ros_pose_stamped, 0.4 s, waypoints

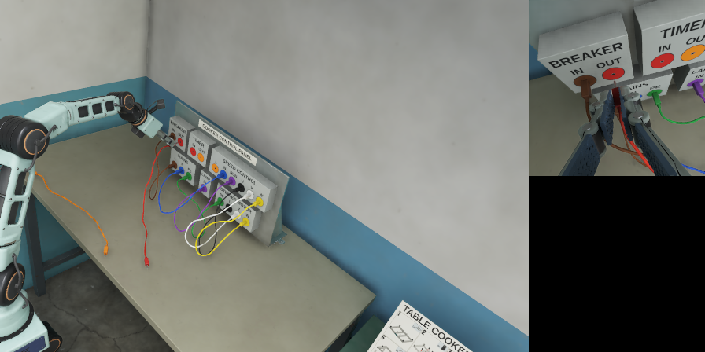R 704 201 208, 71 -1 -71, 0 -100 1, 10. Base. Camera -176 -845 1072, 68 47 -57, 66 -72 20
pose: {position: {x: 0.7037, y: 0.2011, z: 0.2085}, orientation: {x: 0.924, y: 0.001, z: 0.383, w: 0.006}}
gripper: {position: 0.0102}
base: {forward: 0.0000, left: 0.0000, turn_left: 0.000}

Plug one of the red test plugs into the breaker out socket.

pose: {position: {x: 0.7107, y: 0.1994, z: 0.2085}, orientation: {x: 0.924, y: 0.001, z: 0.383, w: 0.006}}
gripper: {position: 0.0004}
base: {forward: -0.0001, left: -0.0003, turn_left: 0.000}
